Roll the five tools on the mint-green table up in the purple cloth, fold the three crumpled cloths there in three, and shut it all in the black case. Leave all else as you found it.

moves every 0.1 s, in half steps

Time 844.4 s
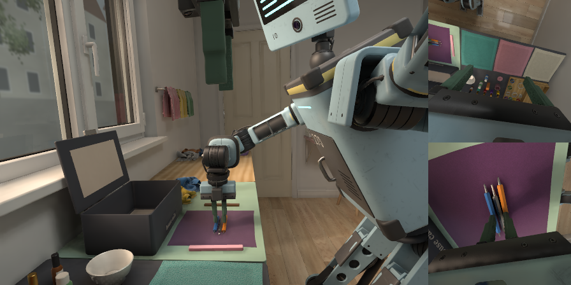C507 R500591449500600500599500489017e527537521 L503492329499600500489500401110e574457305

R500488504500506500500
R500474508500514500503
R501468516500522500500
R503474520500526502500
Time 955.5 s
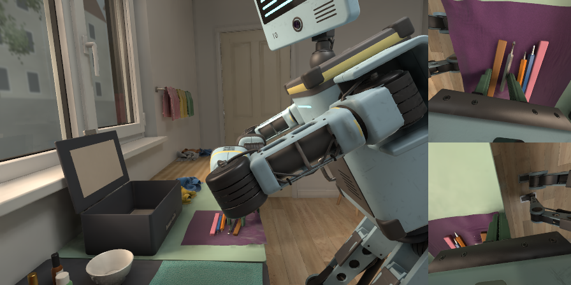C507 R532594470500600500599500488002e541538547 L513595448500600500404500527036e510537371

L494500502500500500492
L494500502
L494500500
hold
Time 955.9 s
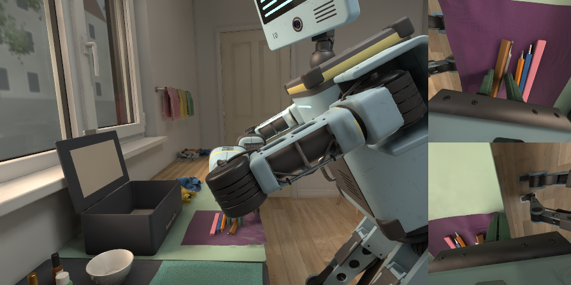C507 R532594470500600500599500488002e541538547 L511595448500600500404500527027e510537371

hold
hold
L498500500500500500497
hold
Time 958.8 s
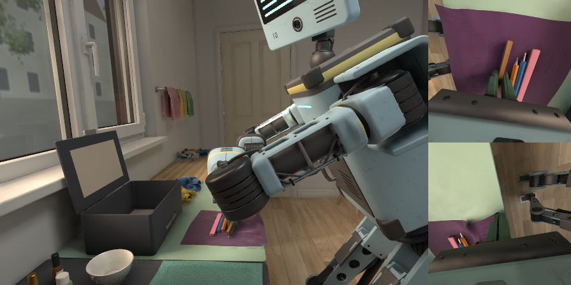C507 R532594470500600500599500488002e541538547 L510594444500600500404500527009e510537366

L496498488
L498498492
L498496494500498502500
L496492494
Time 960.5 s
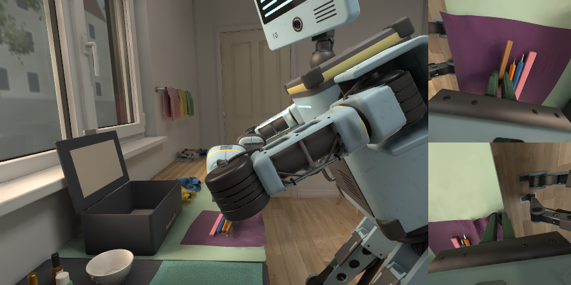C507 R532594470500600500599500488012e541538547 L509593442500600500404500527009e510536364

L500506504
L500504502
L502502502
R500500500500500498503
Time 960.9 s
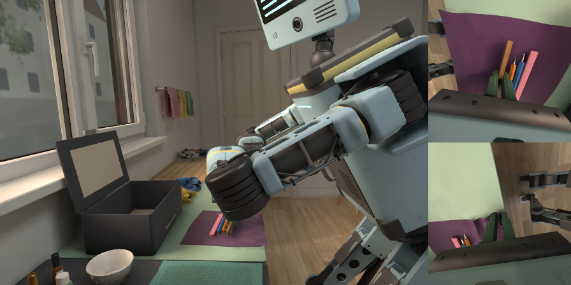C507 R532594470500600500599500488012e541538547 L509593442500600499404501527009e510536365

hold
R500500500500500500500
R502500500500500500497
hold
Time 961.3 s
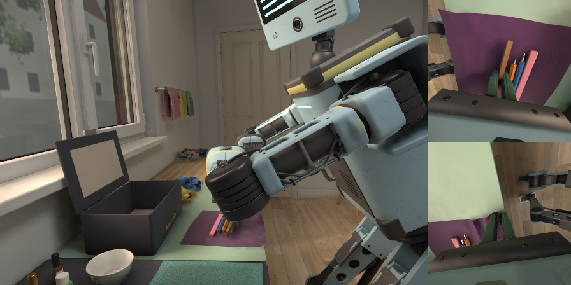C507 R532594470500600500599500488012e541538547 L509593442500600499404501527009e510536365

hold
hold
R500492502498500500500
R498484502496500502500
R496476500494500502503
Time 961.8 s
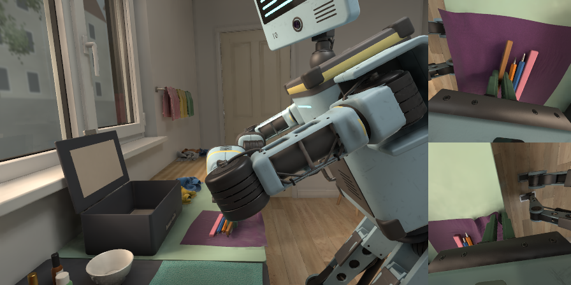C507 R532592471500600498599500488012e541538548 L509593442500600500404500527009e510536365

R496474500492500502500
R492480496488500502500
R484492493484500501495
R465498483480500501500
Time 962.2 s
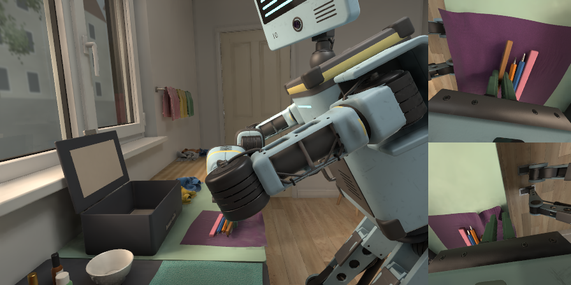C507 R530588470499600490599500488012e543536551 L509593442500600500404500527009e510536365

R449500476478500503496
R443502472476500503500
R447504472478500503500
R463508477484500503500
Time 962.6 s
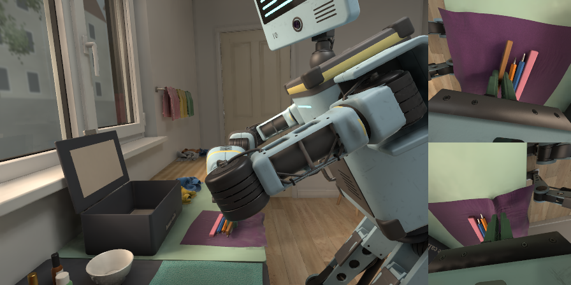C507 R518589464497596473599500488007e544537552 L509593442500600499404500527009e510536365

R479514483492500502500
R488518488496500500500
R492520492498500500503
R496518496498500500503
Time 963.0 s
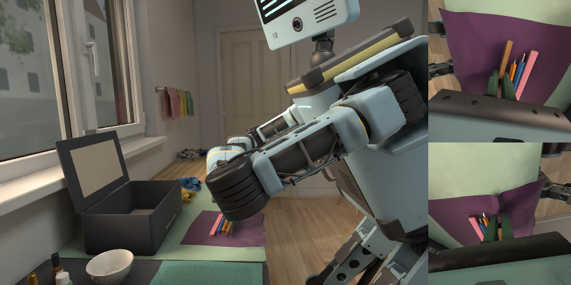C507 R515592461496595470599500488009e544539550 L509593442500600499404500527009e510536365

R500514498
hold
R500502500
hold
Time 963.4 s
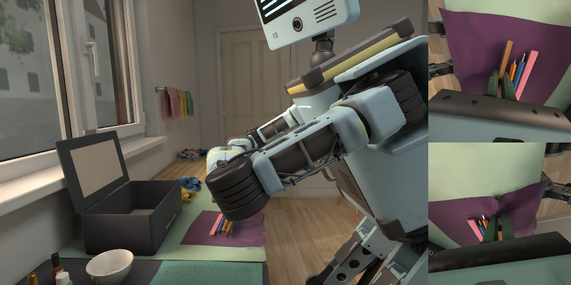C507 R515594461496595470599500488009e545540550 L509593442500600499404500527009e510536365

R500500500500500500503
R500500500500500500503
R500500500500500500495
hold
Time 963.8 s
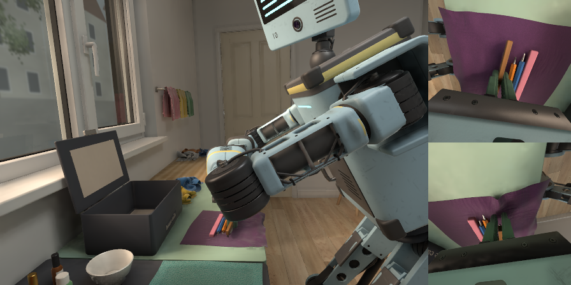C507 R515594461496595469599500488010e545540550 L509593442500600499404500527009e510536365

hold
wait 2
R500504498
R500508498
R500508498
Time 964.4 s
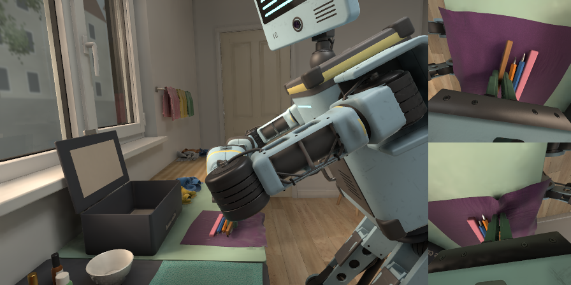C507 R515594461496595469599500488005e545540550 L509593442500600499404500527009e510536365

R500510498500500500497
hold
R502510500500500500506
R502508502
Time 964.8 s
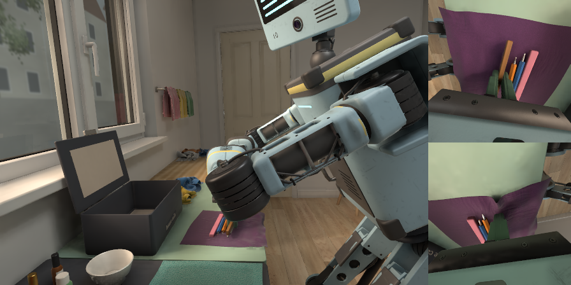C507 R515594461496595469599501488001e545540550 L509593442500600499404500527009e510536365

hold
R500510502
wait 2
L498500498
L498500494
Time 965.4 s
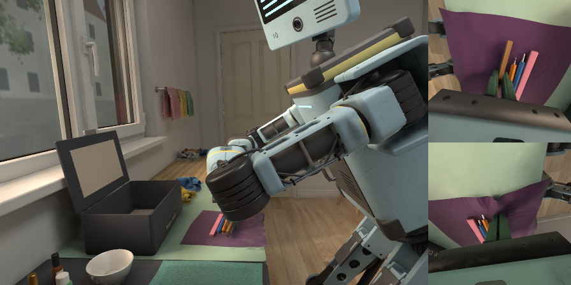C507 R515594461496595469599501488002e545540550 L509593442500600499404500527009e510536365

L498500492
L496500492
L496500492
L496500490
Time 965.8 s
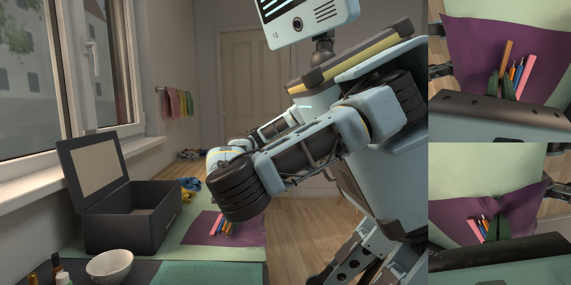C507 R515594461496595469599501488002e545540550 L509593440500600500404500527009e510536364

L498498490
L498498492
L496500492
L496500492
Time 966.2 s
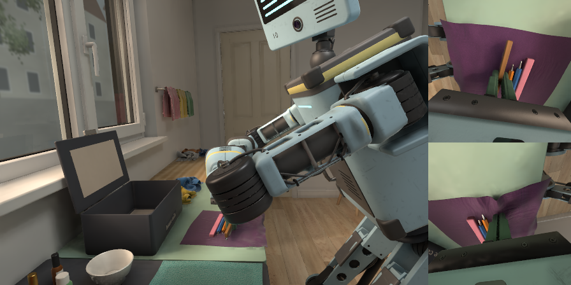C507 R515594461496595469599501488002e545540550 L508593438500600499404500527009e510536362

L498500492
L498500492500500502500
L496500492
L496500492
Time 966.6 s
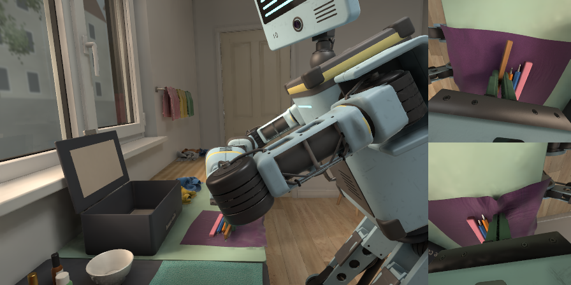C507 R515594461496595469599501488002e545540550 L508593437499600500404500527009e510536360

L496500492
L498500492
L498500494
hold
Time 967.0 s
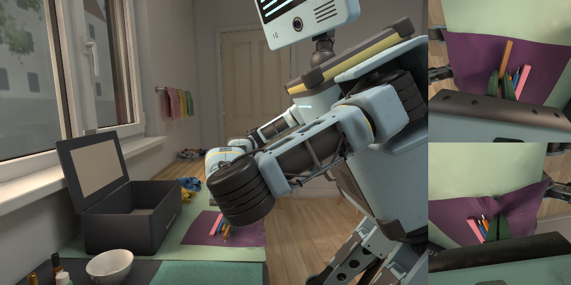C507 R515594461496595469599501488002e545540550 L507593435499600500404499527009e511535358

hold
hold
R500502504504500500505 L500496500
R500494508506500498507 L498490500e496488498
R500482510506500498500 L498484502502500500500
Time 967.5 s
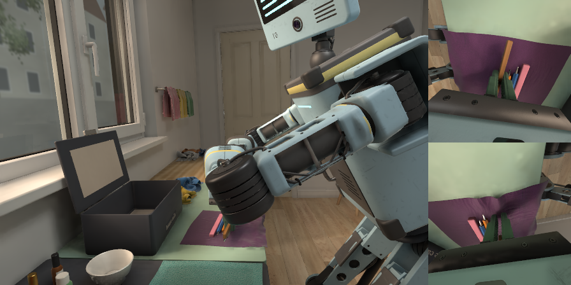C507 R515593462497596471599500488009e545540550 L507592435499600500404499527009e510534358

R499472514506500500500 L498482504502498498500
R497476520508500500500 L496486506500498496500
R489480526510500498505 L494490510500498494500
R469486535512500498500 L493494518500498492500
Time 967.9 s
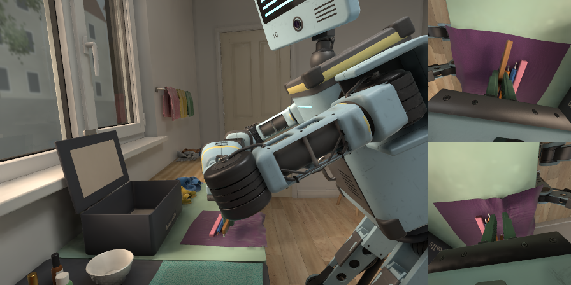C507 R514588467498597477599500489014e543536551 L506589437503600500403503525009e509533359

R446490544514500499500 L491496528498498488500
R430492547514500497500 L491496534497500486500
R424494545512500498504 L489498536500500488500
R431496537512502500500 L491498532500498488500
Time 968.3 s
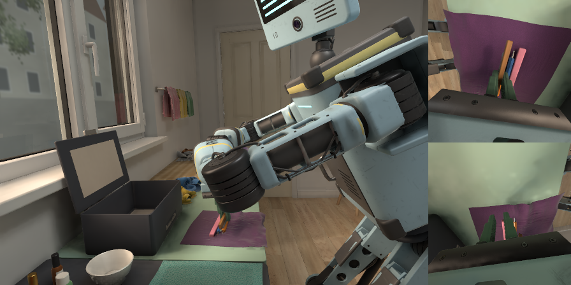C507 R501587475499599486599499488018e540531550 L504588443511599499404511525009e508533367

R445498524514504499500 L493500526498498490500
R456502514514510499500 L495504518500498492500
R466506507512514500500 L496508512500500494500
R476508505512514498500 L498512508500500494500
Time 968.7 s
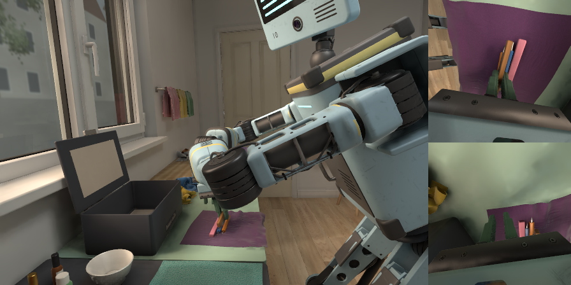C507 R491587479499600495598500482018e535529545 L503589448518598498404518524009e508533373

R482508503510512498500 L498512508
R490506498508510500500 L500510504500500496500
R494504498 L500506502
R498502498502502500500
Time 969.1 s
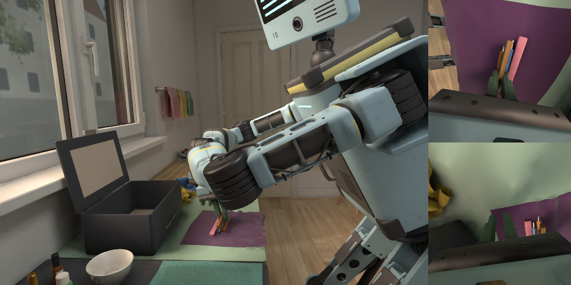C507 R488588479500600501597500475018e533529542 L503591449521598498405521524009e508535374

hold
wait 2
L498500500
L496500500500498500508
L494498500
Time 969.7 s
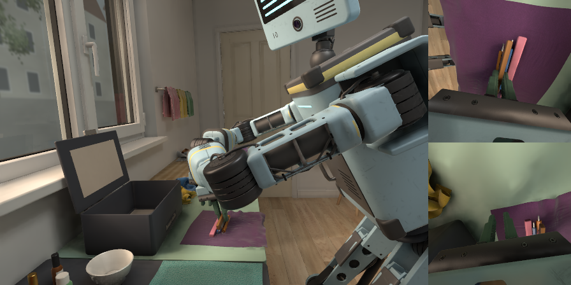C507 R488588479500600501597500475018e533530541 L503591449521598498405521523014e508535374

L492496500500500500514
L492496500498500500500
L492498500498500500504
L494500500
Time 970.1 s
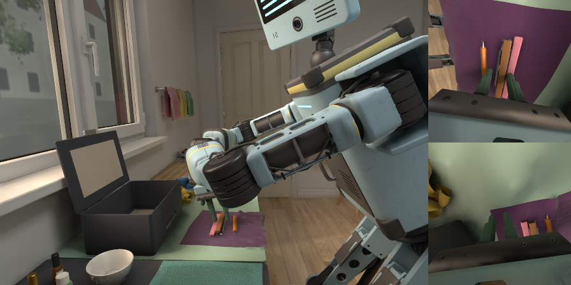C507 R488588479500600501597500475018e533530541 L501591449521598497405521523032e508534375

L496500500
hold
hold
hold
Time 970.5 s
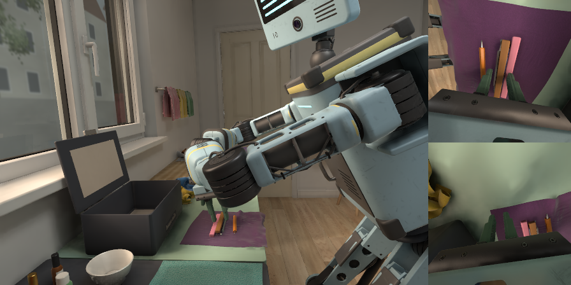C507 R488588479500600501597500475018e533530541 L500591449521598497405521523032e508534375

L500492502500498504500
L500486502500494506497
L504484502500492510500
L510486500501490514500
